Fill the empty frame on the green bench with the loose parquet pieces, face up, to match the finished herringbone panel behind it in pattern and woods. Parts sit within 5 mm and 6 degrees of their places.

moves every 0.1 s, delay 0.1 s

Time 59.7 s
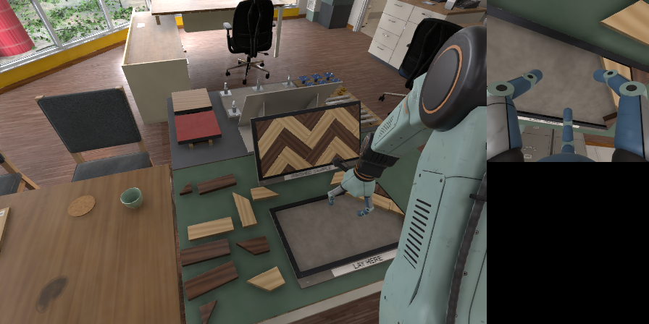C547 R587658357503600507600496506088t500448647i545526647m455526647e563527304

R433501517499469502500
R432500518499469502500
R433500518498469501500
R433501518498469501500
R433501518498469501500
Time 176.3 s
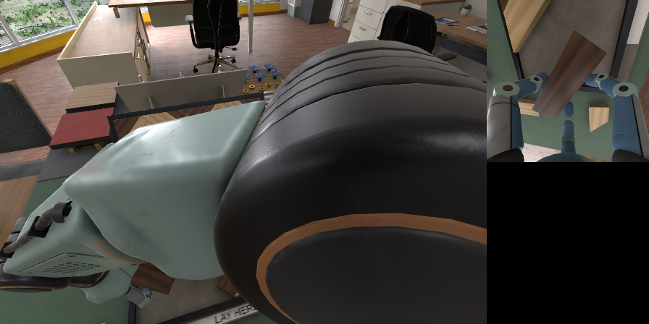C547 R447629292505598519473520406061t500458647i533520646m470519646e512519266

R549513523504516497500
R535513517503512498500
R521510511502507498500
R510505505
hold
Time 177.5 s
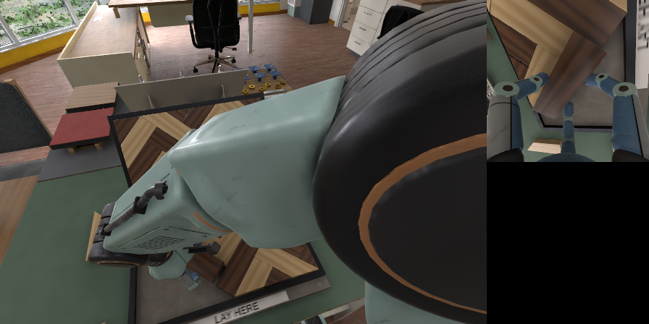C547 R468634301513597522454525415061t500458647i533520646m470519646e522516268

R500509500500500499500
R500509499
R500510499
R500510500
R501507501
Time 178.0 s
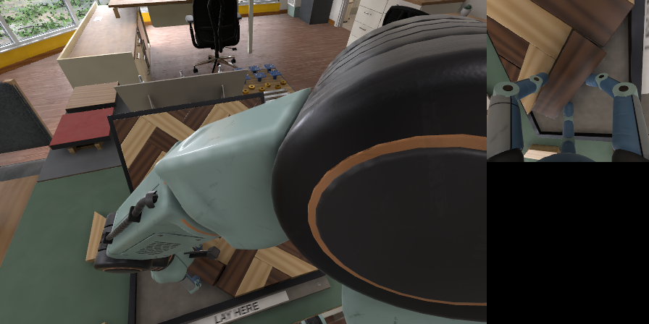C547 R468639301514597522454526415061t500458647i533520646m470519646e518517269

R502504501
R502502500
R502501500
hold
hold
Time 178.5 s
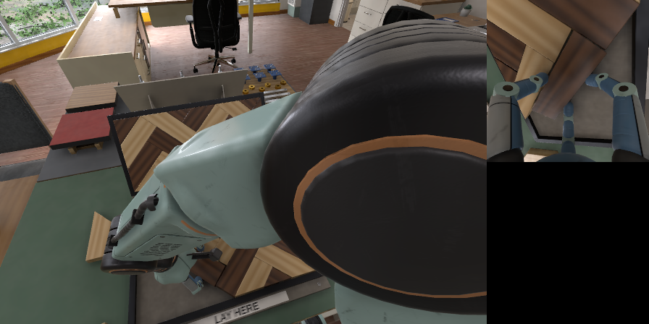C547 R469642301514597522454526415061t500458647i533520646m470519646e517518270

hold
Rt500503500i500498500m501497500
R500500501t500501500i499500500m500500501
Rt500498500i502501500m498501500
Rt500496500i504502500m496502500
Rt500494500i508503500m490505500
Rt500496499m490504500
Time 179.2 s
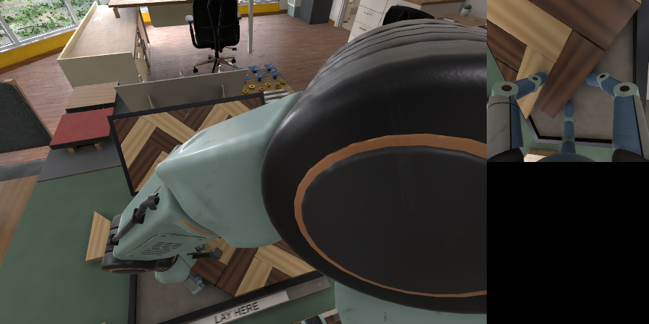C547 R469642301514597522454526415067t500454647i535521646m468520646e517518270

Rt500500499m493502500
hold
R502500500t500501500
R505500501
R504498501
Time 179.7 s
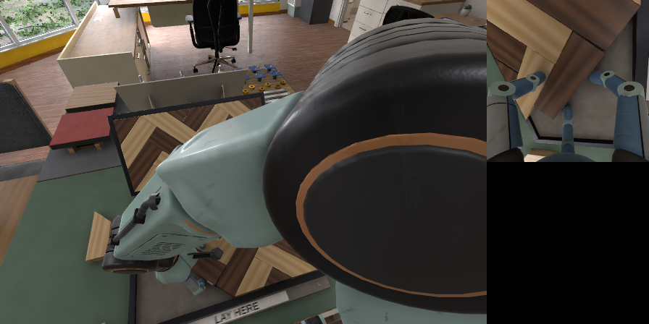C547 R470642301514597522454526415078t500453646i541523646m460523646e518518270

R500495500
R498491499
R498487499
R499486500
R499488500
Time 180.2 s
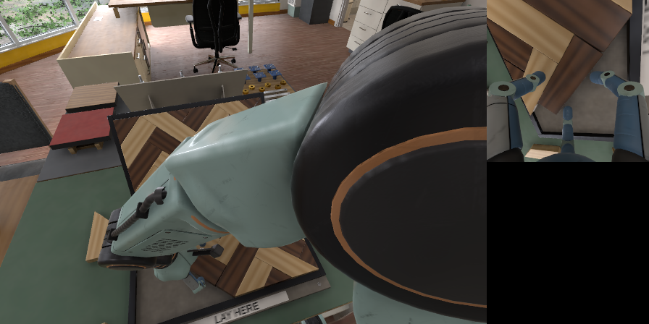C547 R470637301514597522454526415078t500453646i541523646m460523646e520516269

R500492500
hold
hold
hold
R504497506499507501500t500499500i501501500m499501500
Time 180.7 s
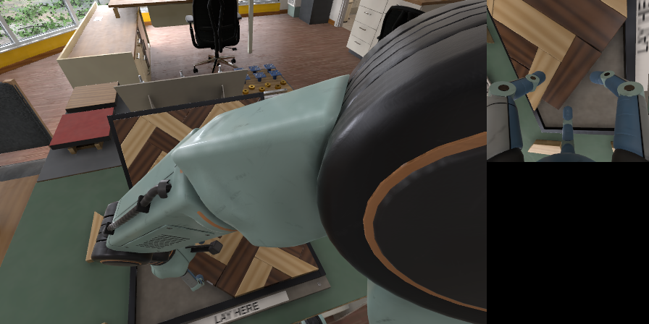C547 R470634301514597522454526415078t500453646i541523646m460523646e522515268

R508494514498516502500
R516491527497529503500
R522490538496540504500
R526494545496546505500
R528499547497548506500
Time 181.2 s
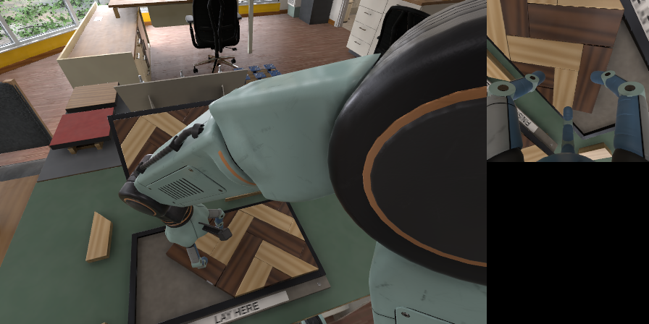C547 R478630314516598509417518448080t500452646i541524646m459524646e525515271

R529501547499548506500
R529501546500547507500
R529502545502547507500
R530502546503548506500
R529501545504547506500
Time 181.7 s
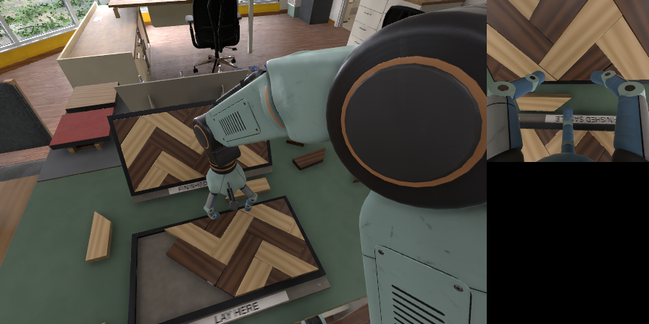C547 R493631339504600497407505536080t500452646i541524646m459524646e530518281

R528501545505547505500
R526509541506545504500
R522518536506541503500
R515518525505529502500
R509514515503517500500
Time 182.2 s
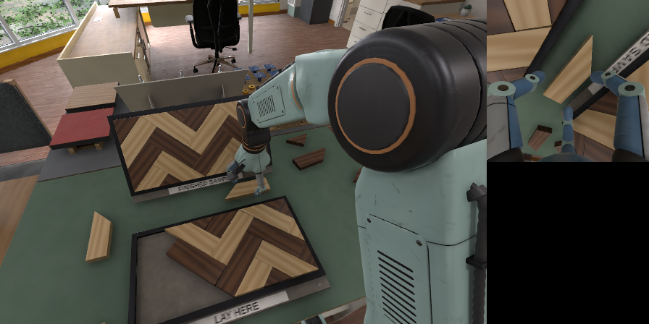C547 R506635360497600505459494591080t500452646i541524646m459524646e534523291

R504507506502508500500
hold
hold
hold
hold
hold
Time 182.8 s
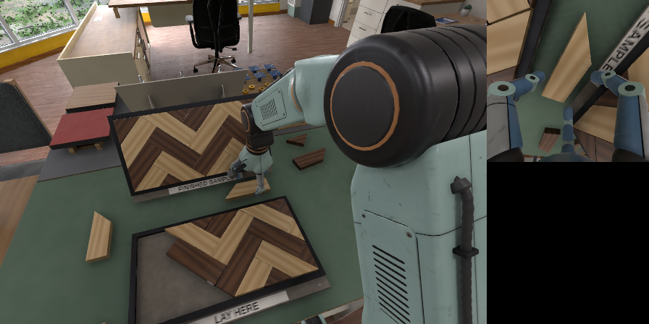C547 R509639364497600509474491596080t500452646i541524646m459524646e534525293

R500500500
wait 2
R500505500
R499509499
R499511500
R499511502
R499509502
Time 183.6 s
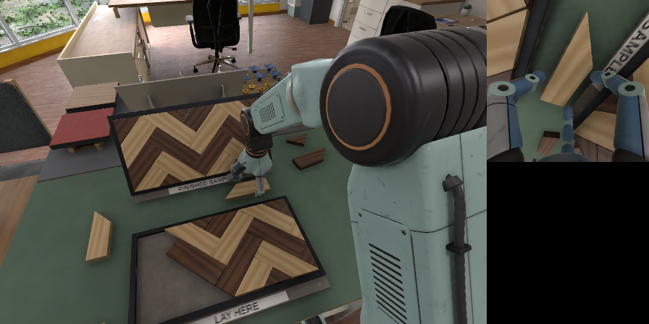C547 R509642364497600509474491596080t500452646i541524646m459524646e533526295

R499506501
R500502500499500499500
R501500499497500499500
R501500498496500500500
R501500497495500500500
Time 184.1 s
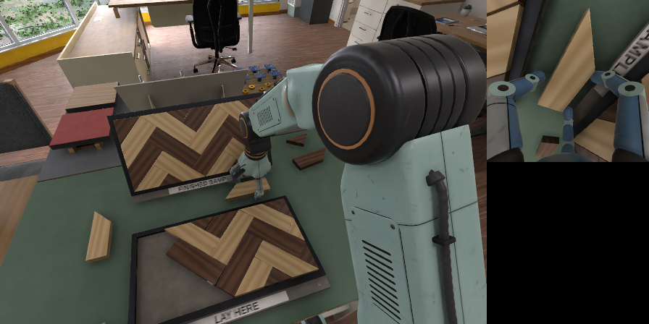C547 R509644365498600507474493596080t500452646i541524646m459524646e532528297

R501500497494500499500
R501499497493500499500
R500499499
R500500502
hold
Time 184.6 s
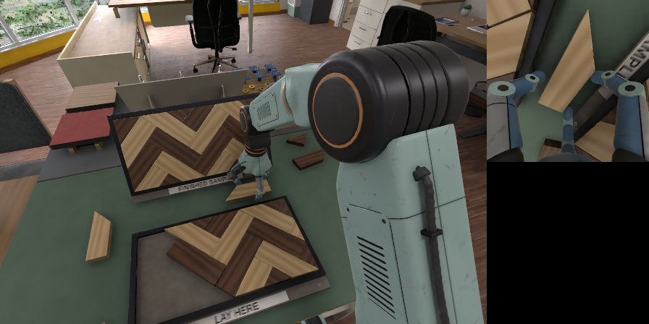C547 R509644363499600497474503597080t500452646i541524646m459524646e532530299

hold
hold
Rt500505500i496497500m504497500
R499500500500501500500
Rt500505500i496497500m504497500
Rt500505500i496498500m504498500
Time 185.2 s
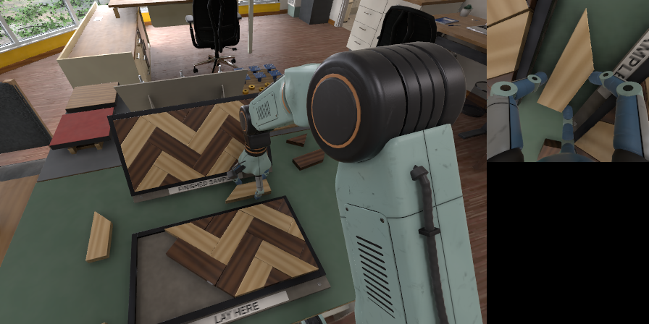C547 R509644364499600497475503597072t500456646i538522646m462522647e532530300

Rt500505500i496498500m504498500
Rt500499500i496498500m504498500
Rt500499500i501500500m504497500
Rm504497500
Rm504497500
Rt500503500i497498500m502498500
Rt500505499i494496499m504497499
Rm503497499
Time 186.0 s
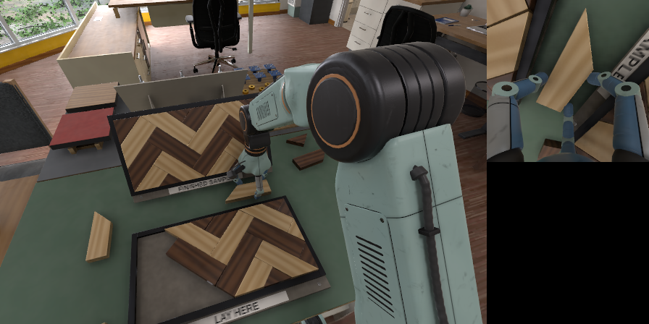C547 R509644364499600497475503597066t500457647i536521646m468520647e532530300

Rt500506499m504496498
Rm503496499
Rt500505499i498497500
hold
R500499500
R500492500
R500484499500499500500
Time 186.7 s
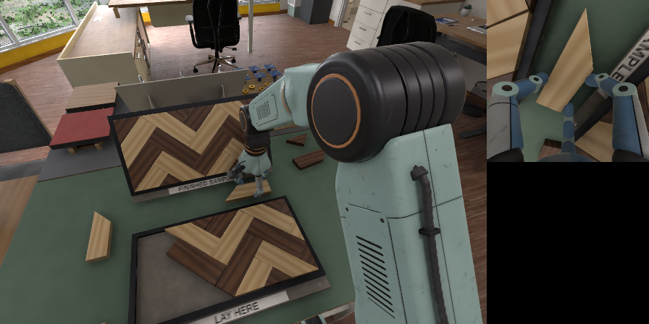C547 R509644363499600497475503597062t500458646i533520646m469519646e532530300

R496475493499493500500
R491469484499484500500i499496499m501496499
R483473470498471499500
R476480456497460499500
R472488449497454498500
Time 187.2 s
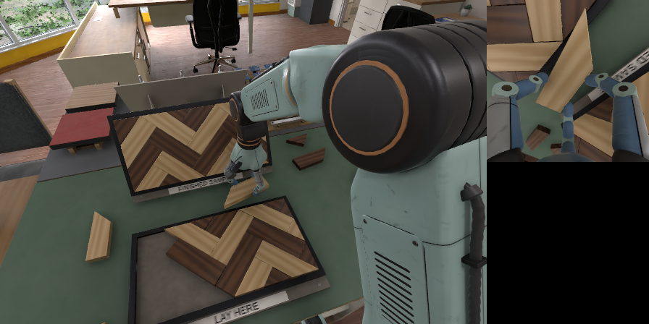C547 R505631356500600495452504587062t500457646i533519646m469519646e532523291

R470495446497453498500
R469499445497453497500
R469500444497452497500
R469499443497451497500
R470499444498453496500
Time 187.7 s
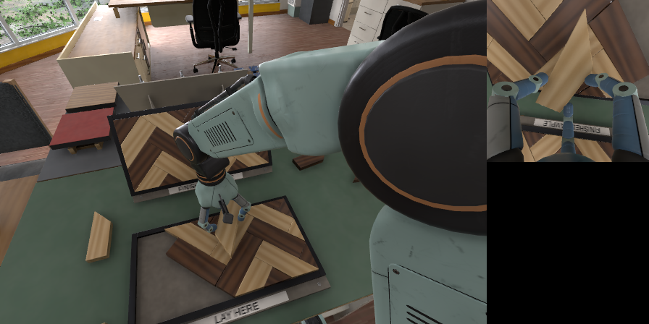C547 R487628324511599496401511506062t500457646i533519646m469519646e530516277

R470500444499453496500
R470500445500453497500
R473506449500455498500
R476512455500460498500
R483512468500471498500
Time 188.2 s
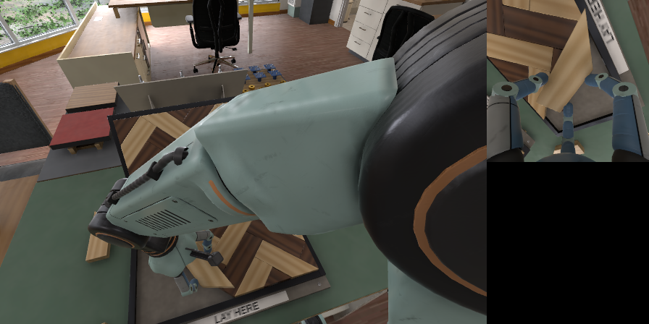C547 R471630295516598510434518427062t500457646i533519646m469519646e526514268

R490509481500482499500
R496505492499492500500
R499502498
hold
hold
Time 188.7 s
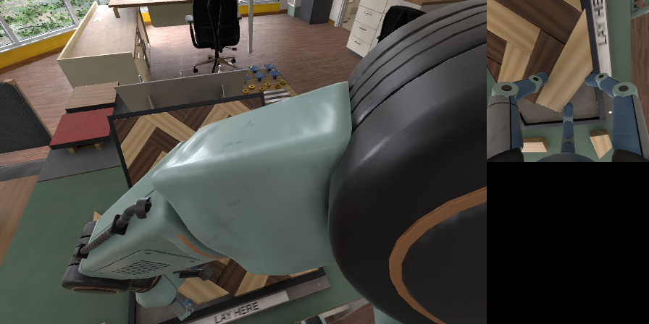C547 R467633288515598513453519414062t500457646i533519646m469519646e522515265

hold
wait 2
R500504499
R500508499500499499500
R500510499
R500510499
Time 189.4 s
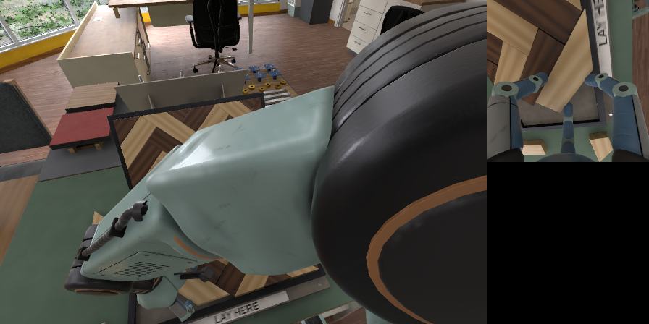C547 R467635287515598513453519414062t500457646i533519646m469519646e520515266

R500510500
R500509500
R501506500
R502504500
R503502500
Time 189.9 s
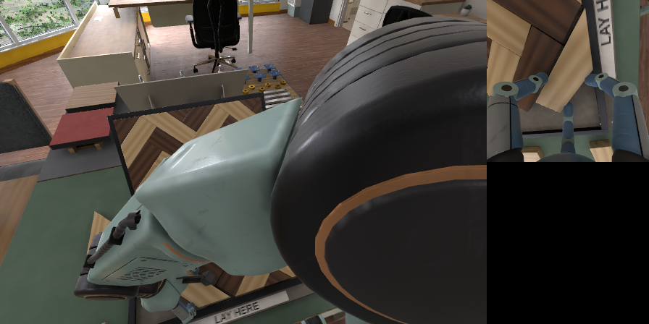C547 R467640287515598513453519414062t500457646i533519646m469519646e517517267

R503501500
R502501500
hold
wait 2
Rt500503500i500498500m501498500
Rt500500501i499500500m501500500
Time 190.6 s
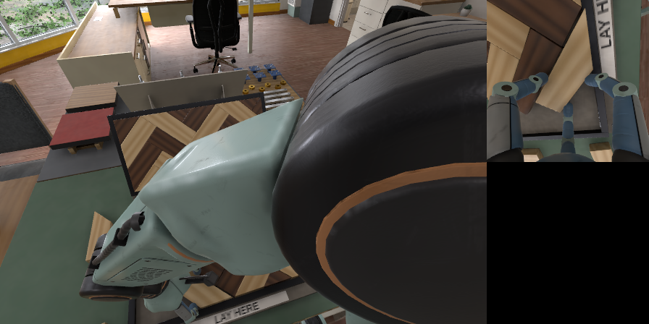C547 R468641287515598513453519414062t500457646i533519646m469519646e517517267

R501500501t500498500i502501500m498501500
Rt500496500i504502500m496502500
Rt500495499i507504500m491504500
Rt500498499
hold
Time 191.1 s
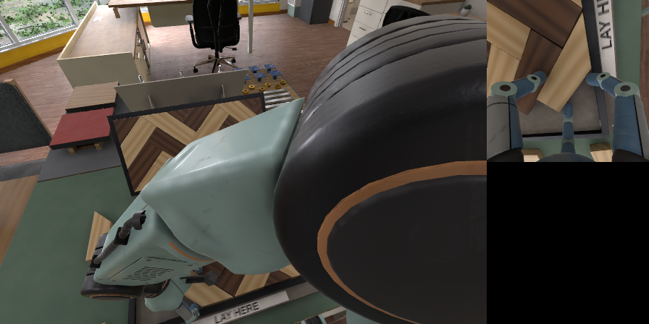C547 R469641287515598513453519414070t500453647i536521646m465521646e518517267

Rt500501500i503501500
R500500501i503501501
R502500503i503501501m499500501
R502498503
R500495500
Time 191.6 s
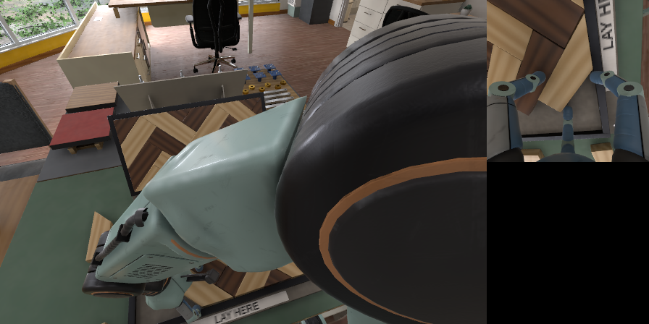C547 R469641288515598513453519414078t500453646i541524647m460523646e518517267

R499491498i499500500
R499487498
R499486499
R500488500
R500492500
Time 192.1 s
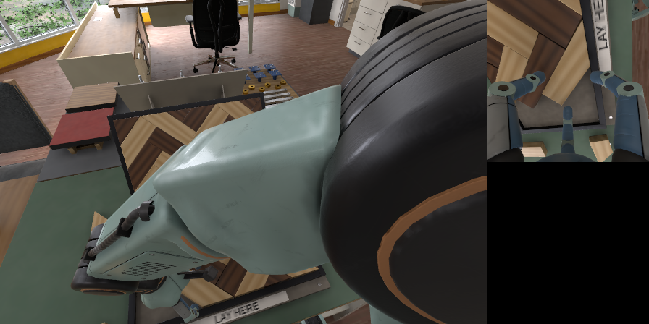C547 R469635288515598513453519414078t500453646i541524647m459523647e521515266

hold
hold
R499500500
hold
R503498502499505500500t500512501i490494500m510494500
